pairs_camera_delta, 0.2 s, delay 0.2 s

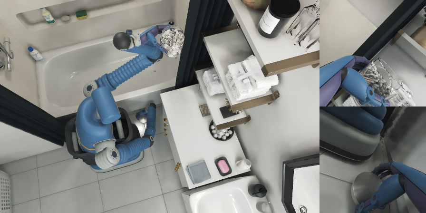R -178 135 2490, 0 56 83, -100 1 0, 98, tips 15 -12 143, 23 101 143, 6 103 142, -11 98 137. L 53 -303 1049, 87 45 -19, -49 83 -29, 103, tips 13 14 142, 23 -103 142, 5 -104 142, -11 -105 137. Camera 2419, -2 -34 -94

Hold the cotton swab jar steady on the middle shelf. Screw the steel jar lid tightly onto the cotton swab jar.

R: position x=+3 y=+4 z=-2 rotation rx=-0.1 ry=+0.0 rz=+0.1 grip=-15 thumb thumb_x=+0 thumb_y=+17 thumb_z=+2 index index_x=-1 index_y=-10 index_z=+1 middle middle_x=+0 middle_y=-6 middle_z=+0 ring ring_x=+0 ring_y=-4 ring_z=+0 | L: position x=-1 y=-1 z=-1 grip=-15 thumb thumb_x=+4 thumb_y=-43 thumb_z=+2 index index_x=-1 index_y=+28 index_z=-1 middle middle_x=+0 middle_y=+16 middle_z=+0 ring ring_x=+1 ring_y=+6 ring_z=+0
